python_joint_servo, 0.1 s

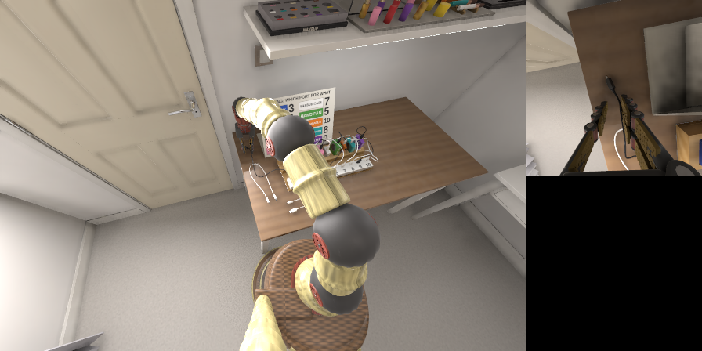R joints -24 24 47 50 0 59 -164, 667 284 46, 0 -1 -100, 14 -99 1, 27. Torso joints 120. Base. Camera 46 195 815, 51 0 -86, 1 -100 0
arm.servo_j([-0.421, 0.425, 0.821, 0.871, -0.008, 1.024, -2.861])
arm.gripper.move(0.027)
torso.move(0.120)
base.move(0.000, 0.000, 0.000)

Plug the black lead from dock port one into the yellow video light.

arm.servo_j([-0.418, 0.469, 0.801, 0.840, -0.008, 1.033, -2.917])
